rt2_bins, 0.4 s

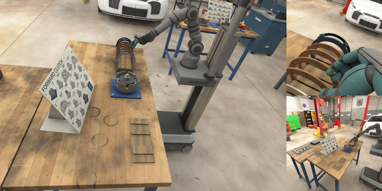R 531 -77 1005, 50 -5 -87, -2 -100 4, 23, tips 13 22 105, 20 57 106, 5 58 105. Base. Camera 687 1273 1660, -19 -75 -63, -98 10 17

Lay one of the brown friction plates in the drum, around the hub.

0 132 127 122 126 127 128 223 128 130 127 127 125 127 128 126 127 128 128 128
